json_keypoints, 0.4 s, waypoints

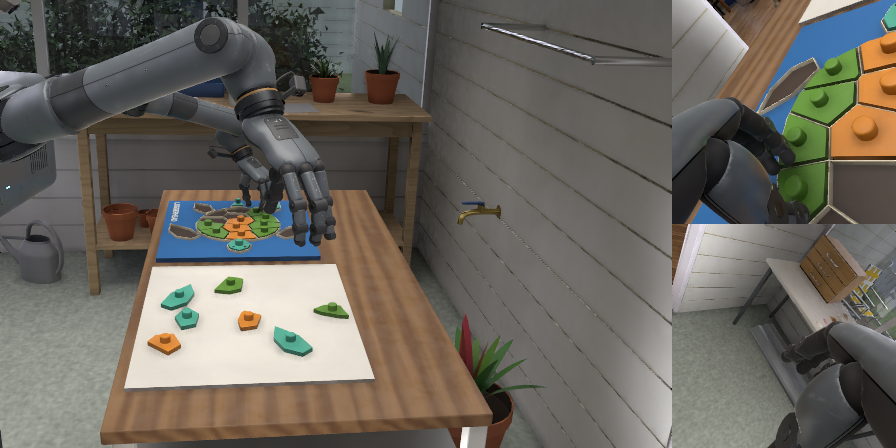R 740 -430 1230, 0 0 -100, 69 -72 0, 96, tips 17 -13 122, 29 106 123, 6 107 125, -18 107 121. L 460 688 853, 2 -1 -100, -90 44 -2, 37, tips 16 -19 123, 26 -72 125, 6 -73 125, -13 -41 61. Base. Camera 871 -1325 1560, -8 93 -35, 99 10 4
{"right": {"points": [740.5, -429.8, 1349.8, 699.7, -388.4, 1229.9, 780.3, -471.8, 1229.8], "thumb": [16.9, -12.7, 121.9], "index": [29.1, 106.0, 123.5], "middle": [5.6, 107.0, 124.6], "ring": [-18.0, 106.8, 121.1]}, "left": {"points": [457.1, 689.1, 972.5, 434.3, 700.5, 851.9, 485.4, 675.7, 853.2], "thumb": [16.4, -18.9, 123.4], "index": [25.8, -72.0, 124.9], "middle": [5.6, -72.6, 125.1], "ring": [-13.3, -41.4, 61.1]}, "base": [0.0, 0.0, 0.000]}

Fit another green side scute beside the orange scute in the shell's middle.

{"right": {"points": [739.3, -431.1, 1349.6, 698.6, -389.5, 1229.7, 779.2, -473.0, 1229.6], "index": [29.1, 105.9, 123.5]}, "left": {"points": [459.6, 644.2, 1003.2, 436.6, 655.7, 882.4, 489.1, 630.4, 884.1], "thumb": [17.3, -18.9, 123.4], "index": [26.0, -73.4, 124.9], "middle": [5.6, -74.7, 125.1], "ring": [-13.3, -40.4, 66.1]}}
